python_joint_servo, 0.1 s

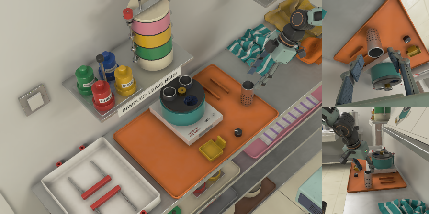R joints 73 55 57 106 -20 40 -75, 513 -132 141, 26 44 -86, -86 51 0, 66. Torso joints 421. Base. Camera -203 831 1474, 50 -37 -78, -66 -75 -7
arm.servo_j([1.280, 0.953, 1.000, 1.842, -0.349, 0.690, -1.304])
arm.gripper.move(0.066)
torso.move(0.421)
base.move(0.000, 0.000, 0.000)

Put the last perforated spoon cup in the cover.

arm.servo_j([1.267, 0.957, 0.992, 1.842, -0.353, 0.680, -1.299])
